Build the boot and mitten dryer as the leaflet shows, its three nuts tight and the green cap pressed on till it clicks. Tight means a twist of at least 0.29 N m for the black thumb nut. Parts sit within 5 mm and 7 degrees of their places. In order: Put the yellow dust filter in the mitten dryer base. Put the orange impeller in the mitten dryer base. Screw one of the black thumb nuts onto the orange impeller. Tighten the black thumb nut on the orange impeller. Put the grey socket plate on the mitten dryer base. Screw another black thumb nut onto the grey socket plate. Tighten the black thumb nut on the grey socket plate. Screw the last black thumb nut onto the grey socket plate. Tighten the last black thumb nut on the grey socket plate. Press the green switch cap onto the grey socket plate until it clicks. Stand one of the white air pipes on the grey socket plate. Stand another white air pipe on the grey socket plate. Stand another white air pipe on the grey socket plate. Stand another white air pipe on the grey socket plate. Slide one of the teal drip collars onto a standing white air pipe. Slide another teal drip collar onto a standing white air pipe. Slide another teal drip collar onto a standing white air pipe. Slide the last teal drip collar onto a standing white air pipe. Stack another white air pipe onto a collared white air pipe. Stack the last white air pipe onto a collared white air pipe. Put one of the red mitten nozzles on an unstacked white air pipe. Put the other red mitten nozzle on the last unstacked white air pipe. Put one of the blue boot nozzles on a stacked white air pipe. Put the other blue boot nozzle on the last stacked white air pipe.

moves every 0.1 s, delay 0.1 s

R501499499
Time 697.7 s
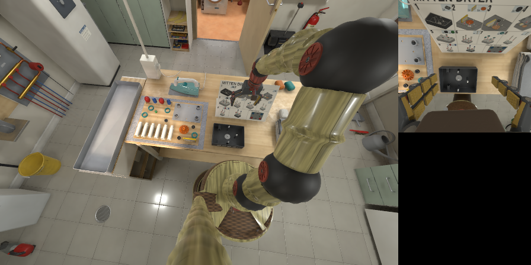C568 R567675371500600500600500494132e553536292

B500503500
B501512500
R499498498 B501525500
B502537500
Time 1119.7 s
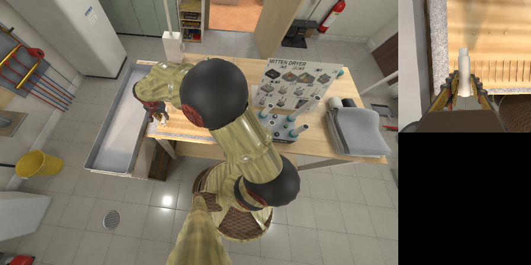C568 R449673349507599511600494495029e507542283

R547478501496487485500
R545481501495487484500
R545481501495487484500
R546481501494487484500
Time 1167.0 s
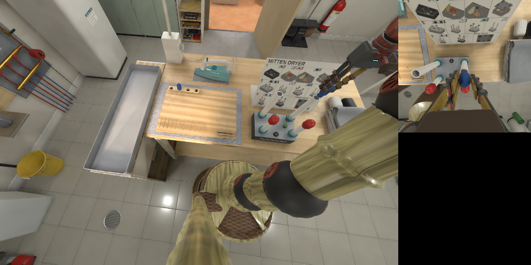C568 R636611348500600500599500488029e566529270

hold
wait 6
R498504498
R498510498
R498513498
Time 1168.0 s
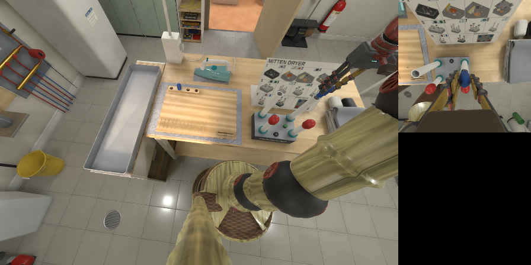C568 R636614348500600500599500488029e567529271

R499512499
R499512499
R499510499500500500500
R499506499
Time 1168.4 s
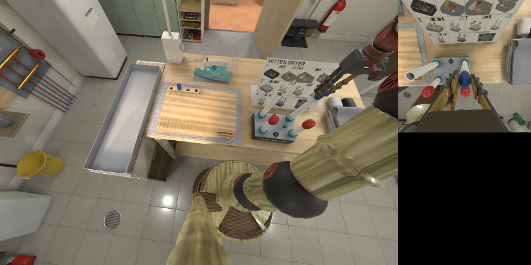C568 R636619348500600500599500488029e567530271

hold
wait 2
R498498498500500500515
hold
hold
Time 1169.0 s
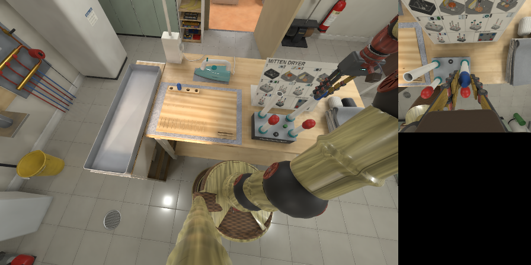C568 R636620348500600499599500488029e567530271

hold
hold
hold
hold
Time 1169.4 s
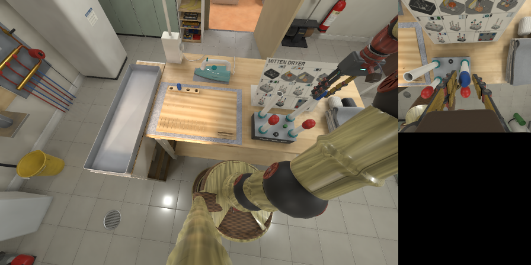C568 R636620348500600499599500488044e567530271

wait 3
R499488499
R499475499
R498462500
R496455500
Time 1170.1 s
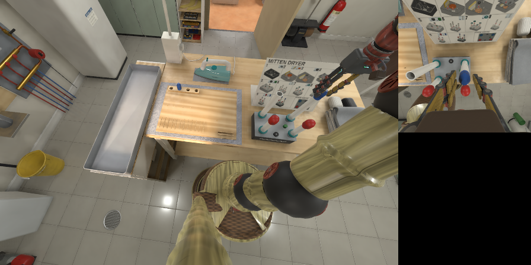C568 R636614347500600499599500488044e566529270

R493452501
R490452502
R485458505
R481464506
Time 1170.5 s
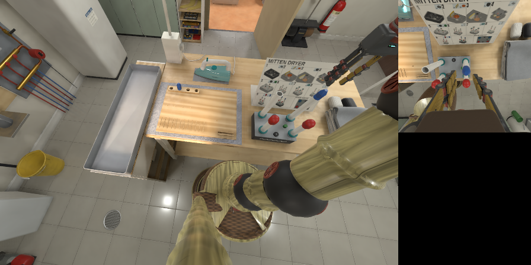C568 R634598348500600500599500488044e565527269

R476472508
R472478509
R466487512
R461493514
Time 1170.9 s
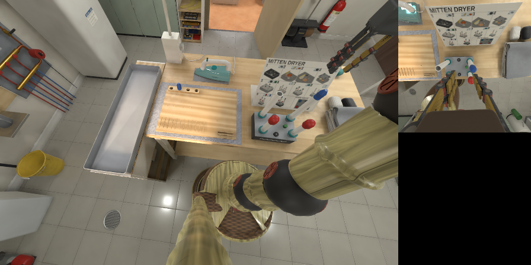C568 R624586352500600499599500488044e561526269

R455502516
R452509517
R450516517
R450520517
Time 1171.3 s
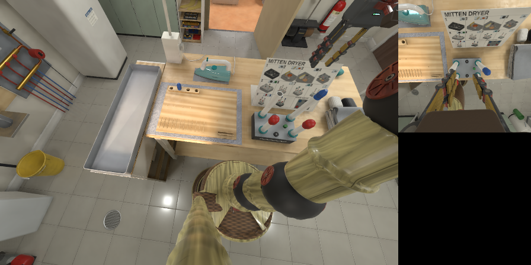C568 R607588360500600499599500488044e556525268

R450522518
R450522518
R450522518
R450523518
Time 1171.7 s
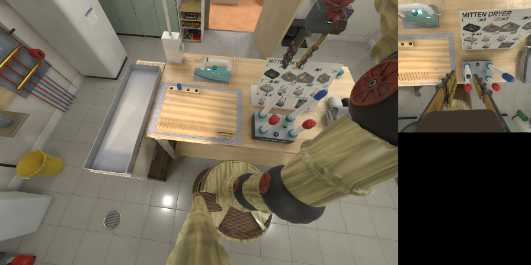C568 R589595366501600499599499488044e553526268

R451523518
R451523518
R451523518
R451523519
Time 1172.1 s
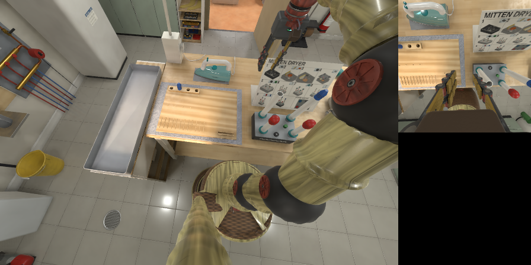C568 R567606375501600499599499488044e549527273

R451523518
R451523519
R451523518
R452523518
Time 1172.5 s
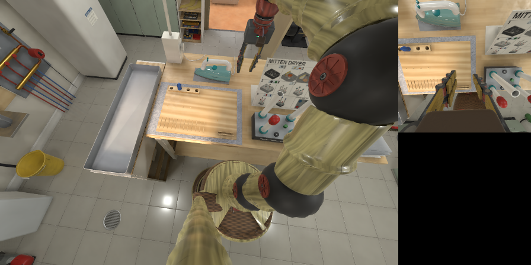C568 R547616383501600499599499488044e545530281

R452523518
R452522519
R452523519
R452523518
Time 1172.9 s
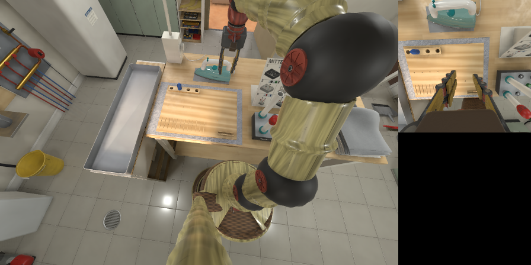C568 R527625391501600499599499488044e539534290

R452523518
R452523518
R452523519
R452523519
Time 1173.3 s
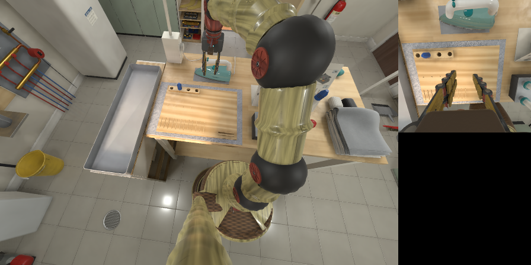C568 R510634397501600499599499488044e533539298

R452523519
R452523519
R453524519
R453525518
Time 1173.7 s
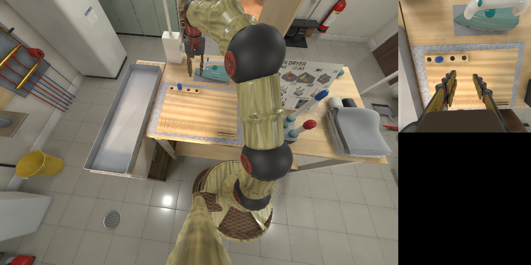C568 R491644405501600499599499488044e523547309

R454527518
R456528517
R462529515
R470529512
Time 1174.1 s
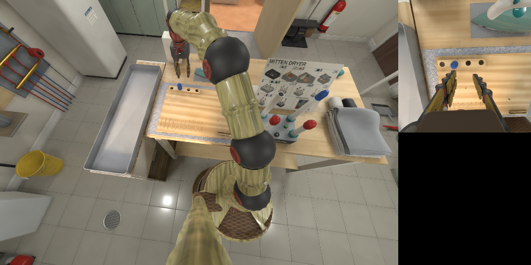C568 R472655413501600499599499488044e513559319

R482526507
R493521503
R500511501
hold
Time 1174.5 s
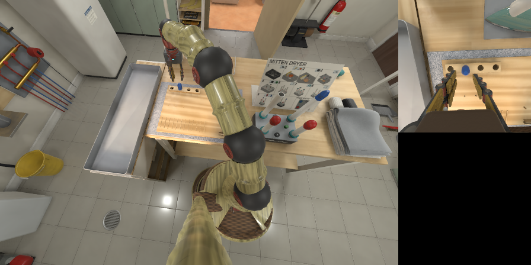C568 R463666416500600499599500488044e508568324

R502498500501500500500
R501498499
hold
R501503499
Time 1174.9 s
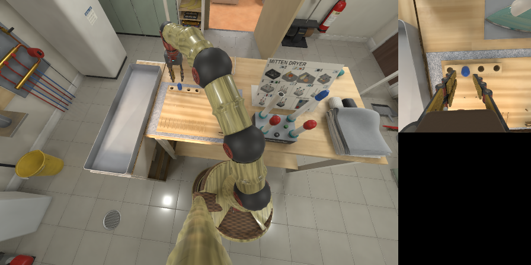C568 R463667416500600500599500488044e507568324

R503510499
R504517499
R503519499
R502520499
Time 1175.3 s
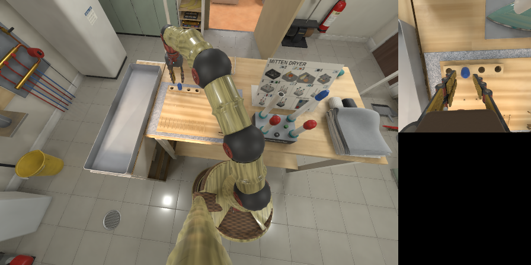C568 R463672417500600500599500488044e507571326

R501520498
R501519498
R501516499
R501511499
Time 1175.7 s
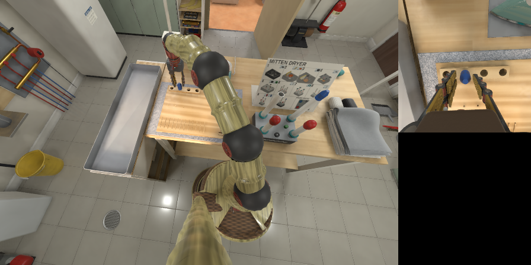C568 R463680416500600500599500488044e506573327

R501504499
hold
hold
R501498498500500500460
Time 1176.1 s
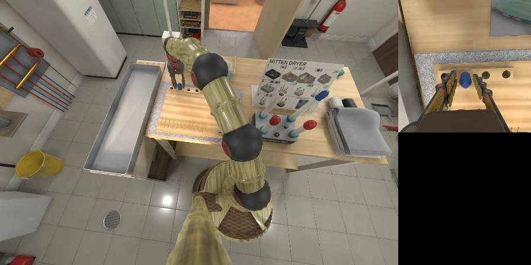C568 R463683417500600500599500488044e506574327

R501498499500500500460
R501498499500500500460
hold
hold
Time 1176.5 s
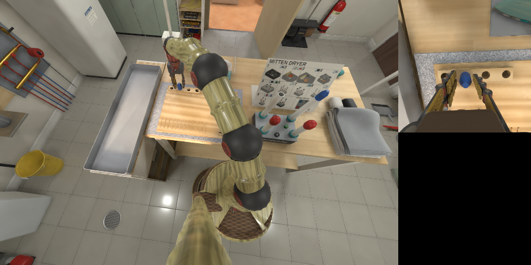C568 R463683417500600500599500488044e506575328

R501498498501500500460
R501498498500500500464
hold
hold
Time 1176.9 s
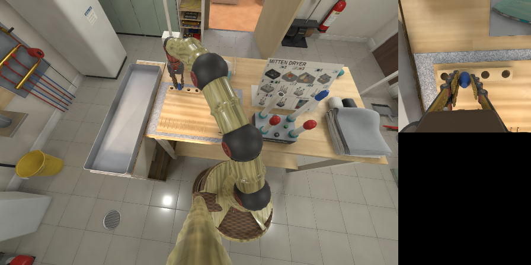C568 R463683417501600500599499488029e506574327

hold
hold
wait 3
R501489499
R501479499
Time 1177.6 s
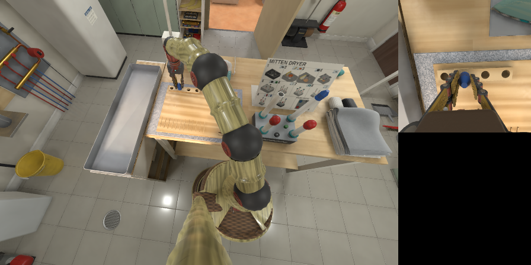C568 R463683416501600500599499488029e506574327

R505469497
R512467493
R525466487
R536465482
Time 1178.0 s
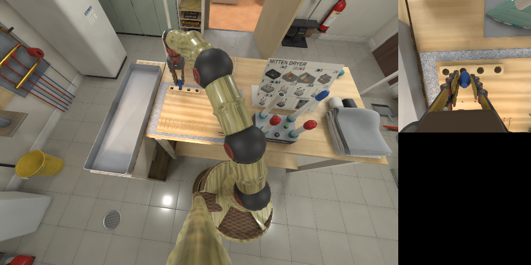C568 R468671414500600500599500488029e510566323

R544466479500500500500
R547468477
R548471476
R548472476
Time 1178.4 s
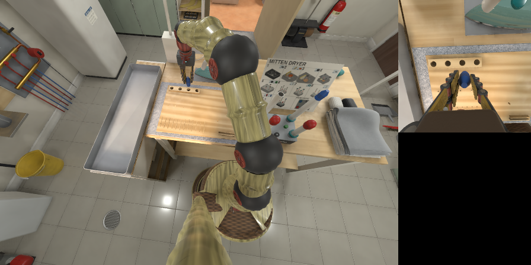C568 R485658406500600501599501488029e520552312

R549473476
R550473476
R550473476
R550474475
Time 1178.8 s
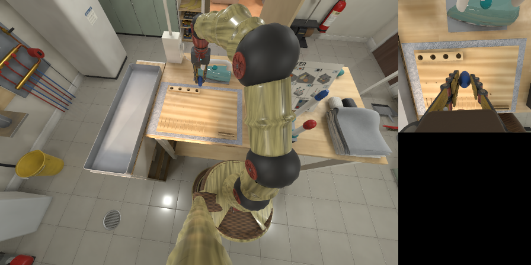C568 R502649398500600501599501488029e528544303

R550474475
R550474475
R550474476
R550474476
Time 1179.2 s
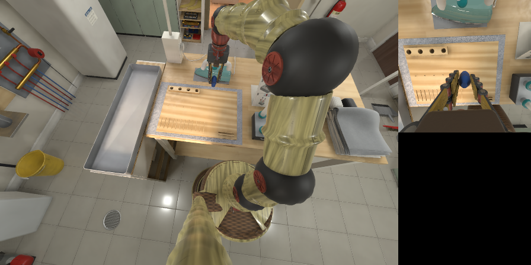C568 R521639388500600501599501488029e537536291

R550474476
R550474476
R550474476
R550474475
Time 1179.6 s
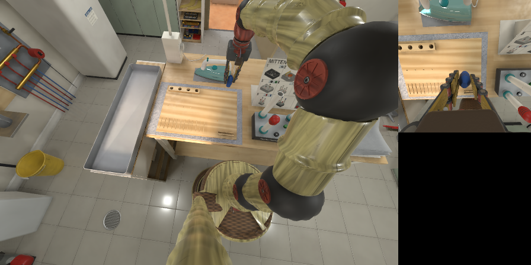C568 R543628378499600501599501488029e545529276

R550474476
R550474476
R550474477
R551474476
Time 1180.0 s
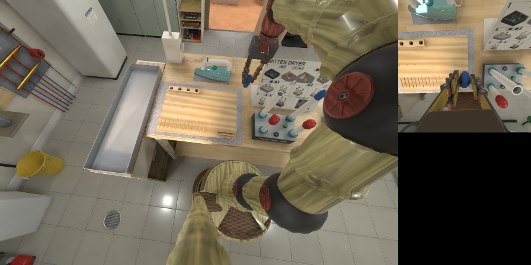C568 R559620370499600501599501488029e547527269

R551475475
R551477475
R550480476
R548484477
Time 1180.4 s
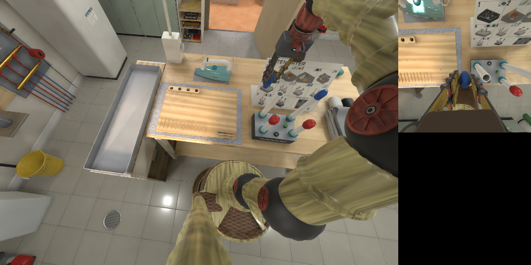C568 R579611361499600501599501488029e549525261

R540491481
R530498485
R518506491
R508511495
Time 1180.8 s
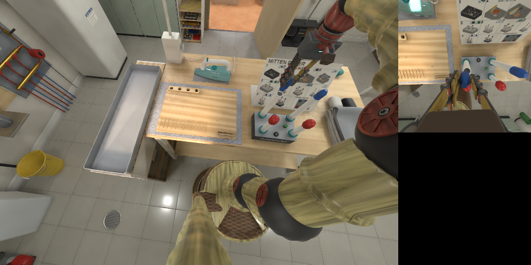C568 R594609354500600500599500488029e550525259

R502509498
hold
hold
hold
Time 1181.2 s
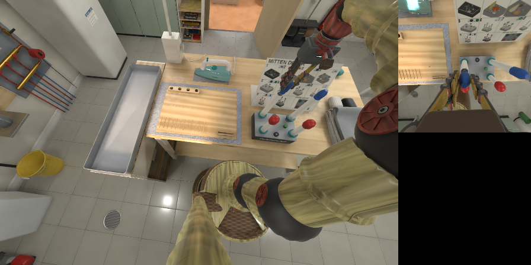C568 R595612353500600500599500488029e551525259

hold
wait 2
R501499499
hold
hold
